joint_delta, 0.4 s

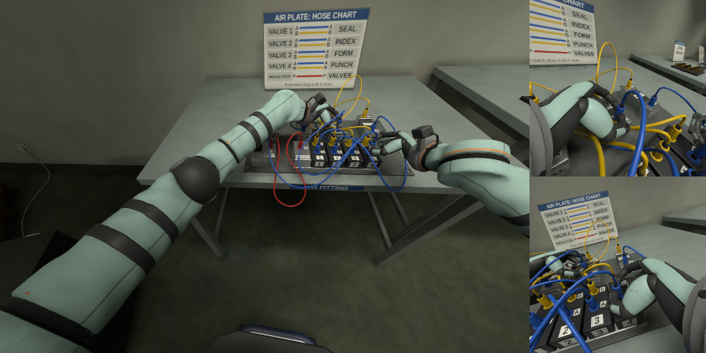R joints 51 66 -26 115 59 -60 123, 626 -197 65, 37 73 -57, 88 -47 -3, 1, tips 15 28 89, 19 47 91, 6 38 52. L joints 93 13 -40 38 99 -48 43, 720 -136 63, -17 -81 -56, -98 20 -1, 2, tips 16 -28 90, 16 -48 92, 6 -38 53. Torso joints 136. Base. Head 9 33. Camera 222 12 379, 64 12 -75, 14 -99 -4

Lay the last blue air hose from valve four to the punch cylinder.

R493491497492487511492499t501511495i499489493m500500500 L506500503497502494503498t500491496i502511494m500500500 B500500500
